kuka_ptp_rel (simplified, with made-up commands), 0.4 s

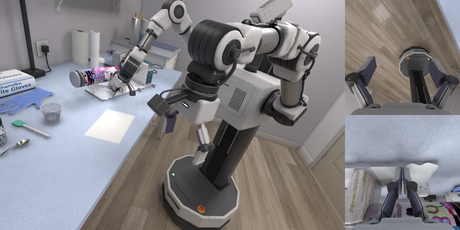R joints 136 10 106 -70 -36 123, 575 -405 34, 17 -47 -87, 94 35 0, 1. L joints 134 0 53 0 -81 0, 680 248 233, 0 0 -100, 0 -100 0, 96. Torso joints 522. Camera 931 453 485, -61 -63 -49, -78 58 23

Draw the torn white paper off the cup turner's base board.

R: PTP_REL {A1 2.89, A2 -6.40, A3 2.47, A4 11.37, A5 4.97, A6 -9.25}
R: GRIP(0.0)
L: PTP_REL {A1 -0.04, A2 -0.01, A3 -0.06, A4 0.00, A5 -0.03, A6 0.00}
